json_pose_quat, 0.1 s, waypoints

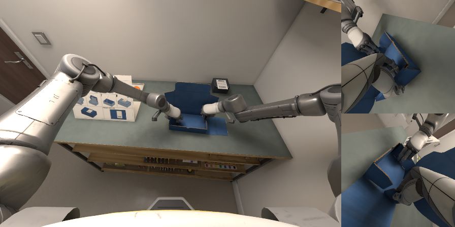R 641 -229 45, 31 -4 -95, 16 99 1, 0, tips 17 43 134, 18 56 136, 7 48 68, -11 47 60. L 630 -12 36, 36 11 -93, 12 98 17, 38, tips 15 -30 133, 25 -85 135, 7 -83 135, -11 -44 68. Base. Head 0 50. Camera 132 -2 701, 63 0 -77, 0 -100 0
{"right": {"position": [0.641, -0.229, 0.045], "rotation": [0.159, 0.078, 0.984, -0.007], "gripper": 0.000, "thumb": [0.017, 0.043, 0.134], "index": [0.018, 0.056, 0.136], "middle": [0.007, 0.048, 0.068], "ring": [-0.011, 0.047, 0.060]}, "left": {"position": [0.630, -0.012, 0.036], "rotation": [0.178, 0.073, 0.979, 0.072], "gripper": 0.038, "thumb": [0.015, -0.030, 0.133], "index": [0.025, -0.085, 0.135], "middle": [0.007, -0.083, 0.135], "ring": [-0.011, -0.044, 0.068]}, "base": [0.000, 0.000, 0.000], "head": [0.000, 0.880]}

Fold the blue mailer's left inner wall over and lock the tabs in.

{"right": {"position": [0.642, -0.230, 0.042], "rotation": [0.155, 0.078, 0.985, -0.007], "thumb": [0.019, 0.080, 0.115], "index": [0.025, 0.021, 0.116], "ring": [-0.011, 0.046, 0.060]}, "left": {"position": [0.631, -0.010, 0.036], "rotation": [0.179, 0.074, 0.979, 0.067], "gripper": 0.037, "thumb": [0.015, -0.031, 0.133], "index": [0.025, -0.082, 0.135], "middle": [0.007, -0.084, 0.135], "ring": [-0.011, -0.044, 0.069]}, "head": [0.005, 0.877]}
